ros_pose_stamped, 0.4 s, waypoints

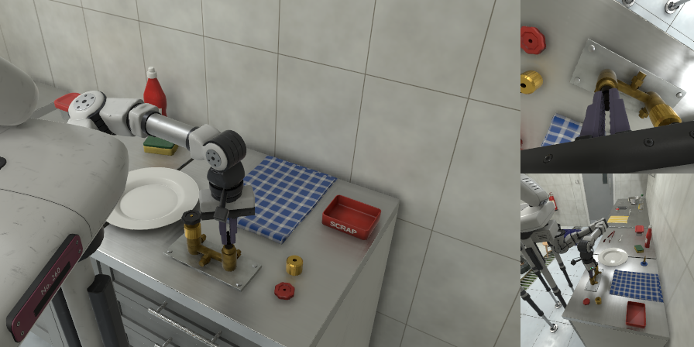R 455 -283 99, -1 0 -100, -35 94 0, 8. Base. Camera -333 -499 841, 80 15 -57, 19 -98 1
pose: {position: {x: 0.4554, y: -0.2835, z: 0.0986}, orientation: {x: 0.178, y: -0.984, z: 0.002, w: 0.003}}
gripper: {position: 0.0078}
base: {forward: 0.0000, left: 0.0000, turn_left: 0.000}

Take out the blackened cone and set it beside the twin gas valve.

pose: {position: {x: 0.4554, y: -0.2835, z: 0.1041}, orientation: {x: 0.178, y: -0.984, z: 0.002, w: 0.003}}
gripper: {position: 0.0004}
base: {forward: -0.0002, left: -0.0001, turn_left: 0.000}
